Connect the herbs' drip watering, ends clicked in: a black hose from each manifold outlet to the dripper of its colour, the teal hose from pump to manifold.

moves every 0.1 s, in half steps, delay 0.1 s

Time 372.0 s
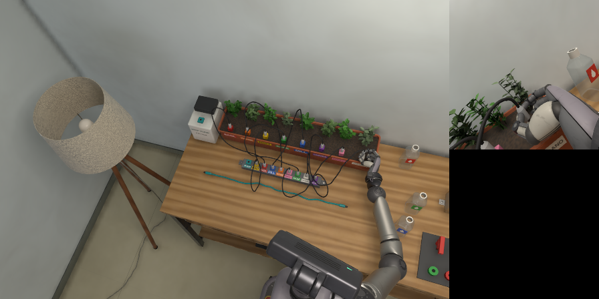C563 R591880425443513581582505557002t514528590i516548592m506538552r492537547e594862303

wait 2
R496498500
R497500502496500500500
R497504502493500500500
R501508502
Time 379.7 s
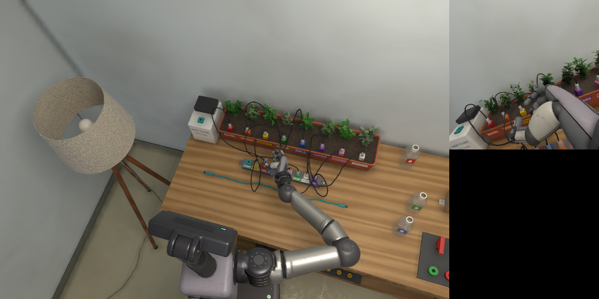C563 R488851415427529561566507575015t514520590i514559592m506537562r492534556e547823311

B502537519
B501527514
B501517508
hold
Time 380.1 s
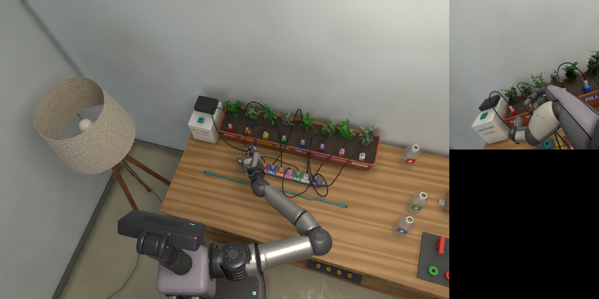C563 R463851419423530557561507579015t514520590i514559592m506537562r492534556e529823319

hold
hold
hold
hold
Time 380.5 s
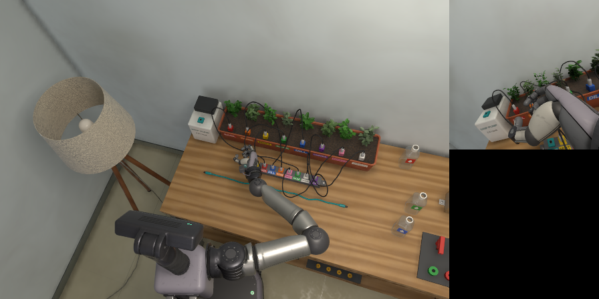C563 R462851420423529556561508579015t514520590i514559592m506537562r492534556e527823320

hold
hold
hold
R468492503496496491500
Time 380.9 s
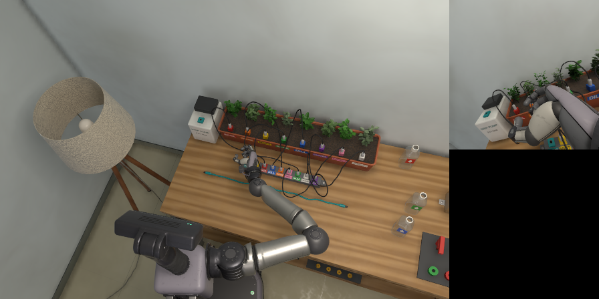C563 R462851420423529556561507579015t514520590i514559592m506537562r492534556e527823320

R436490506494490481500
R408502508490484472500
R404526509486482466500
R412554509483480463500
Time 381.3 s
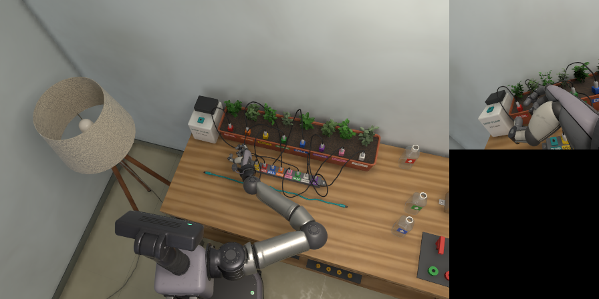C563 R454851420423537552558505582015t514520590i514559592m506537562r492534556e525823326

R424580507483480461500
R436598506485478460500
R444612504485478460500e457522565
R448618504485478460500e454528561
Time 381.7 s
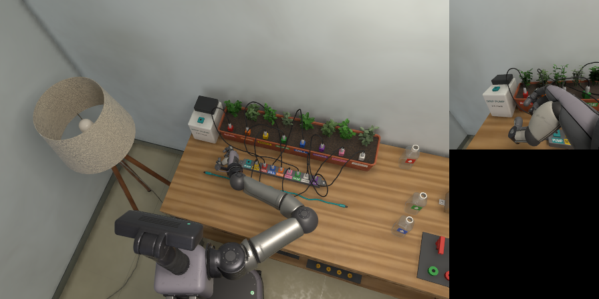C563 R441863422428557539549501587015t514520590i514559592m506537562r492534556e519825339

R449622503485480462500
R451622503486480464500
R453620502486482466500
R456612504490486472500
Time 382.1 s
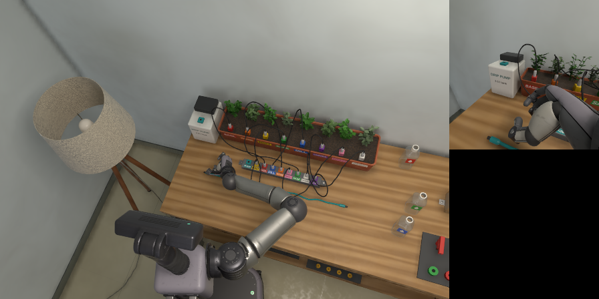C563 R433883422439575525538500593015t514520590i514559592m506537562r492534556e511829350

R460602505493490479500e443540539
R466588505e452546525
R472572504
R482546502
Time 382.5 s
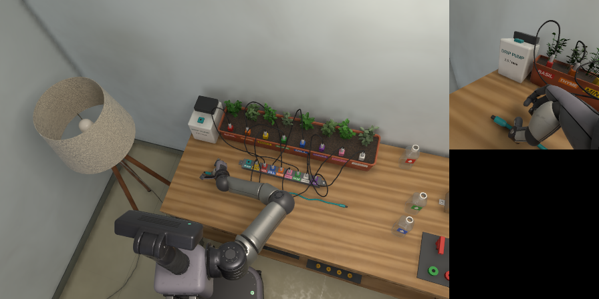C563 R427902423448584517531500595015t514520590i514559592m506537562r492534556e501835357

R490524500
hold
hold
hold
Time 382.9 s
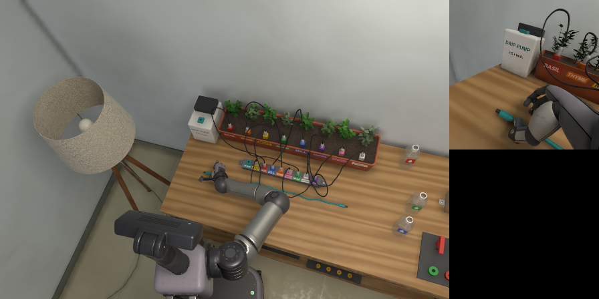C563 R425908423448584517531500595015t514520590i514559592m506537562r492534556e498839358

R484512502t500503500i500496500
R470526505500498500500t500506499i501494498r500500499
R462538504t500502500i500497500r499500500
R464540504t500507498i501493497r500500499
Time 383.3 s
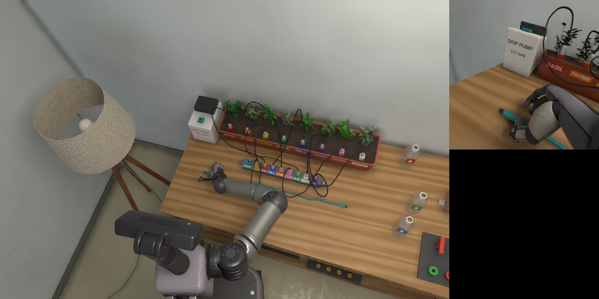C563 R422910424448584517530500595010t514523590i515555591m506537562r492534555e496840359

R474536504t502514494i503487493m500500498r500500498
R486530501500500498500t500499500i500499500m500500501r501500500
R494520499t500495502i499506503r500500501
Rt499490505i498511506
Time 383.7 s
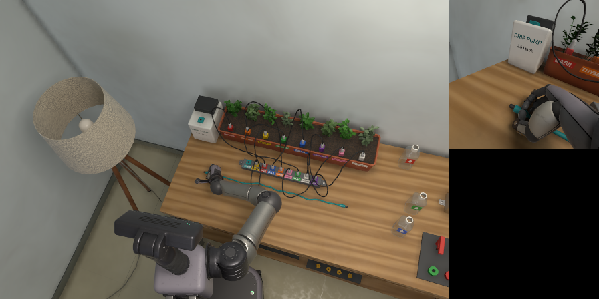C563 R418915425448584517530500595000t515530587i517546586m506536562r492534554e491844361

Rt500495502i497512507
Rt500499501i497512508
Ri496512508
Ri499505503
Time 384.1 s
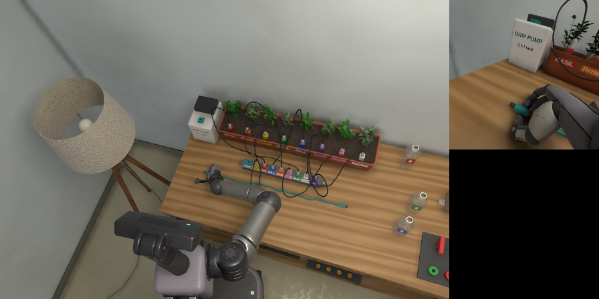C563 R418917425449584516530500595011t515523591i514557592m506536562r492534555e491844361

Ri499501501
Rm499500500r500500501
Rt500505500i501495500
R498500500t500504500i501494500
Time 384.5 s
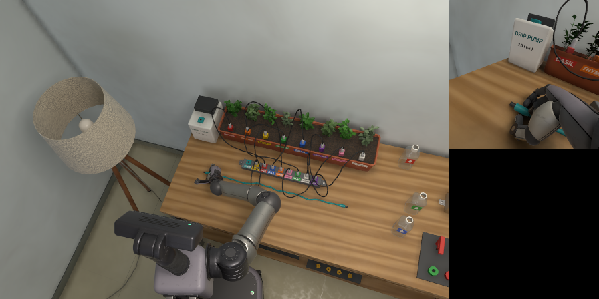C563 R418916425449584516530500595010t515524591i514557592m505536562r492534555e490845361

Ri501494499
R498498500i501494499
R500490500t500501500i500499499
R502466500499498496500
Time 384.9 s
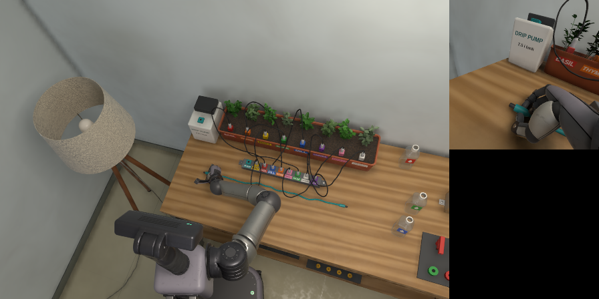C563 R418916425449584516530500595004t515527591i515551592m505536562r492534555e490844361

R507442503498498490500t501502497i501494497r500501500e516462507
R515436505497496476500t501510494i502486493m501500498r500500498
R524442505496494464500t502517489i504481488m501500497
R530452506494494456500i503483488r500500498
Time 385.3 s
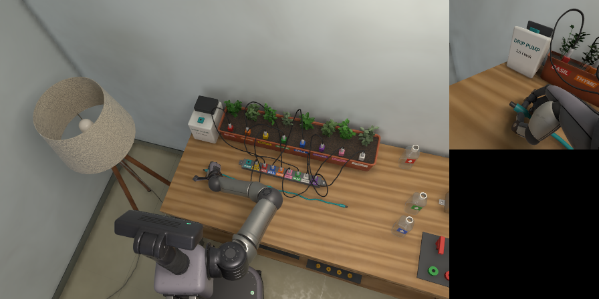C563 R420909425455588515529499596001t515528589i517548591m505536561r492534554e492839362

R532460505493492452500t503518489i502483488m500500497r500500498
R532464507493492450500t503518490m500500497r500500498
R532468507493492450500r500500498
R535470509493494450500m500500497r500500498
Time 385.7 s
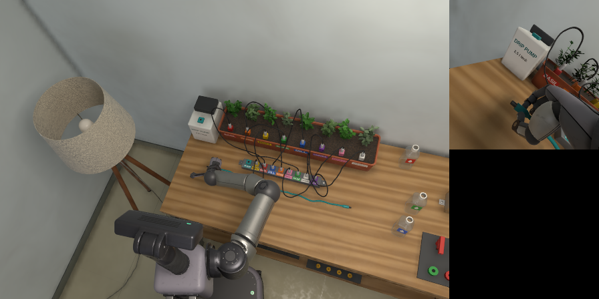C563 R427902426480597510524495597000t515529589i516548591m506537557r492534552e490829366

R534472507493494452500
R537474508493494452500i504482488m500500497r500500498e478470511
R537476508493492452500
R539480508493492450500
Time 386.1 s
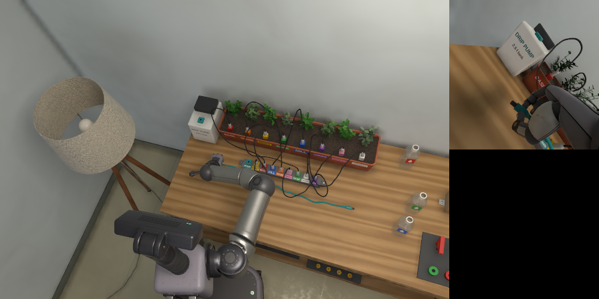C563 R434898428506600506519493598000t515529589i516548591m506537554r492534550e486822369

R539482508493492450500t502518490m500501499r500501498
R539482508493494450500
R539484508493494450500
R539486508493492452500
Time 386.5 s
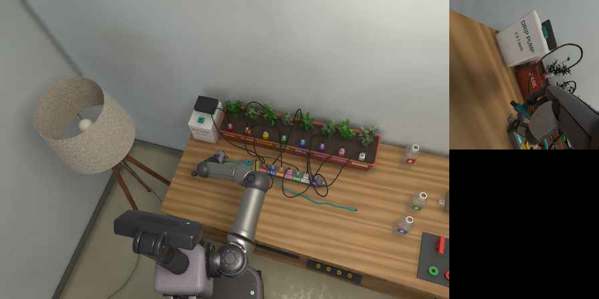C563 R441895429534594502512493599001t515529589i515548591m506537553r492535548e481819371

R541488509495492452500t502517490i504482487r500501499
R541488509495492452500
R541490509495494450500
R543490509493494450500e471504507
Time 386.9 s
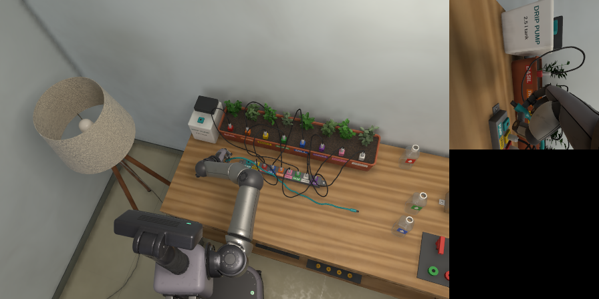C563 R449893431558581501506494600001t515529589i516548591m506537553r492536547e476816372

R543490509493494450500e479510505
R545492508493492452500e480512504
R549498508493492452500e479510505
R553506507494492454500
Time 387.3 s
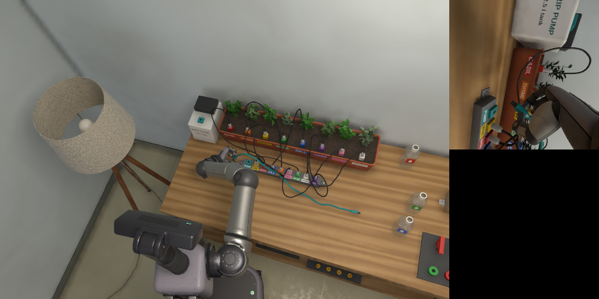C563 R457891432578562501501497600001t515529589i516548591m506537553r492536547e472817373

R555516508495494460500
R553530507498496472500
R546536504
R529528502
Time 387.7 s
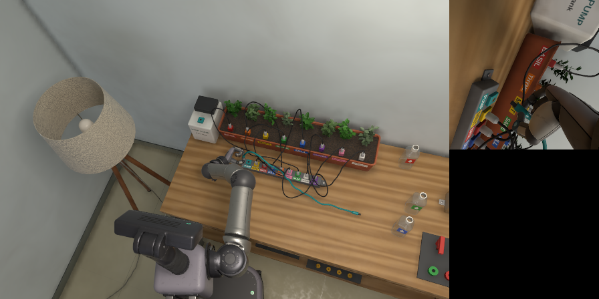C563 R467894434590545502498500600001t515529589i516548591m506537553r492536547e469820373

R515516501
hold
R500500498t503519489i504481487
hold
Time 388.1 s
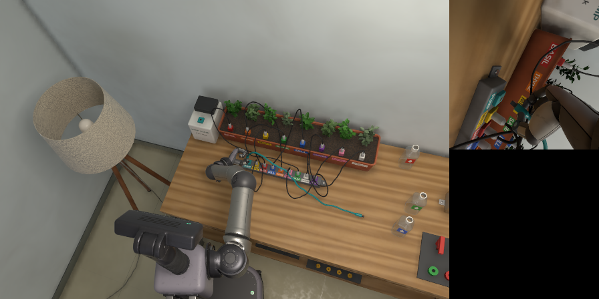C563 R470897434590543502498500600001t515529589i516548591m506537553r492536547e469823373

hold
hold
hold
hold
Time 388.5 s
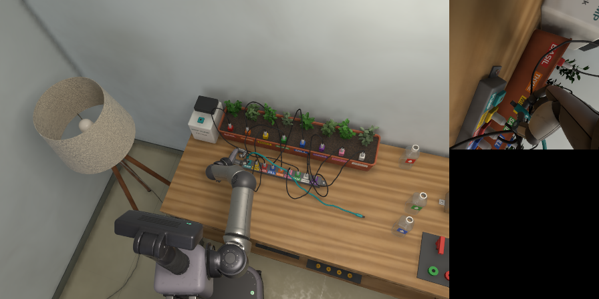C563 R470897434590544502497500600001t515529590i516548591m506537553r492536547e469823373

R499498496
hold
hold
hold
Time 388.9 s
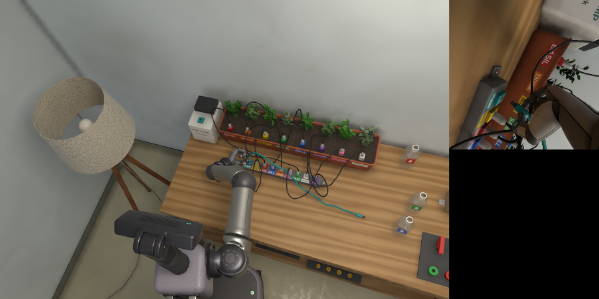C563 R470897434590544502497500600001t515529590i516548591m506537553r492536547e470823373

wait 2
R502502498501500487500
R502508500503500475500
R502516500502500471500
R500518500502500473500
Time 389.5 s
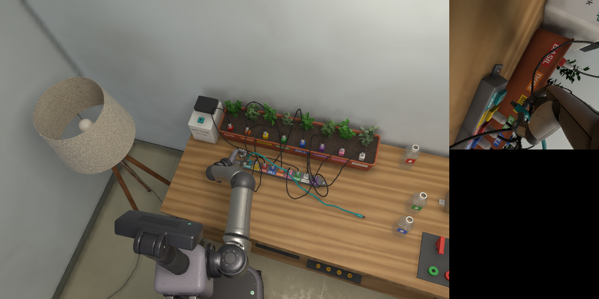C563 R470898434592539502498500600001t515529590i516548591m506537553r492536547e468825373

R500514498
R500508498502500489500
hold
hold
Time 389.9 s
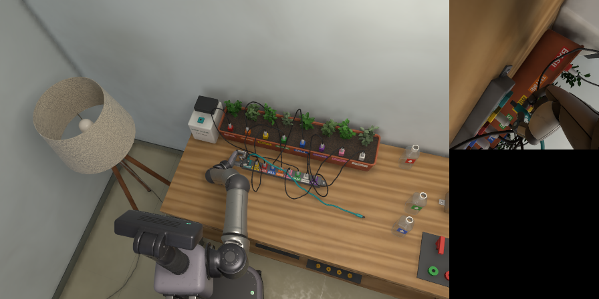C563 R471900434596527502498499600001t515529590i516548591m506537553r492536547e463830373

hold
R497500497500500498500
R497504497501500496500
R497508497
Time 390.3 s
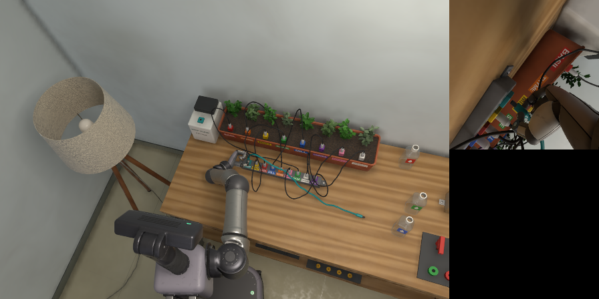C563 R471900434596526502498499600001t515529590i516548591m506537553r492536547e462831373

R499510496
R500510498
R500510498
R498510498
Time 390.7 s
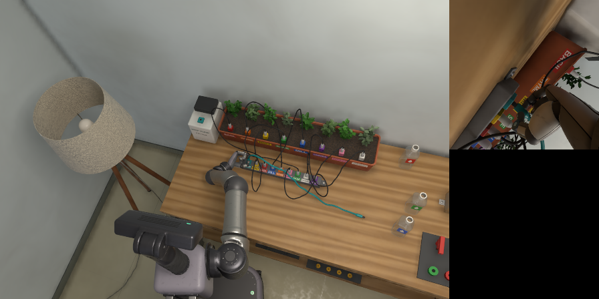C563 R471902434597525503498498600001t515529590i516548591m506537553r492536547e461833373

R498510498
hold
hold
hold
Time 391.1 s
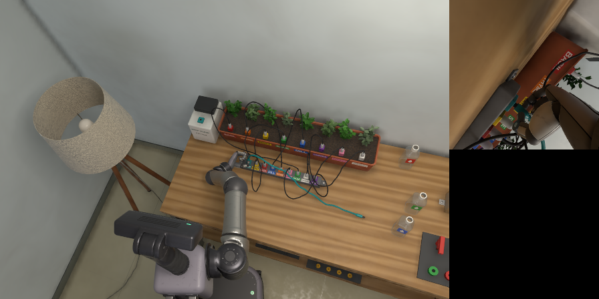C563 R471903434597525503498498600001t514529590i515548591m506537553r492536547e461834373

hold
R497510497498498509500t505525483i506476480
R495516495498498519500t505526481i507475478
R494520493498498527500
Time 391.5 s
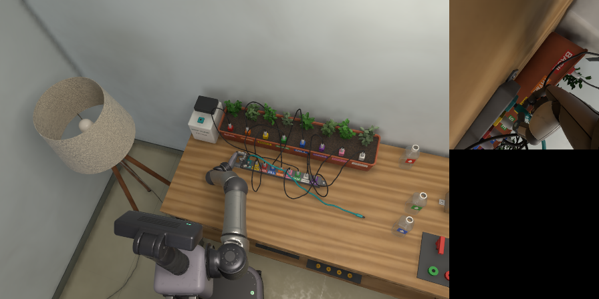C563 R470903434596527503497498600001t514529589i515548591m506537553r492536547e461834373

R494524491498500527500
R494528491497500521500
R494532491
R496532491
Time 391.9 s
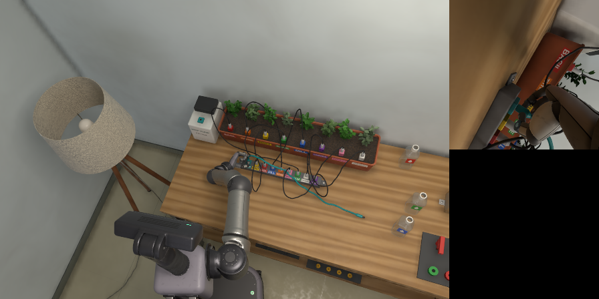C563 R470905434592539503498497600000t512531589i515549592m506537553r492536547e465831373

R495534489
hold
hold
hold
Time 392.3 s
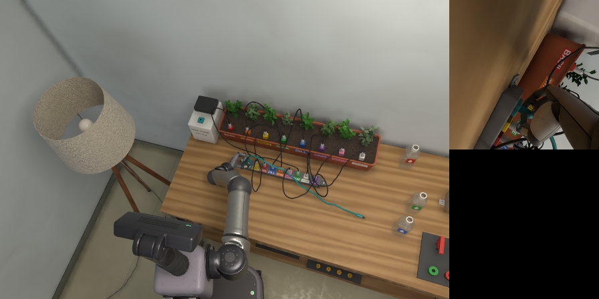C563 R470906433592540503498496600000t509532588i515550592m506537553r492536547e465832373

hold
R497516495t505513493i503483491
R497506495t501500500i500499500
R499498496t500498500i500501500
R498490498t501497500i500502499
R479474499t500496500i500502499
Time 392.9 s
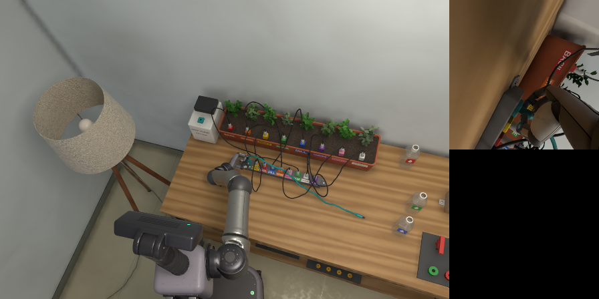C563 R470907433591541503498498600001t509531588i515552593m506537553r492536547e465831373

R456460497t501492501i499506499m500499502r500499502e490480502
R435444494t502491502i499507499m500500505r500499504
R427430494t503493502i499504500m500499506r500499504
R431412493t504497501i500501500m500499506r500499505
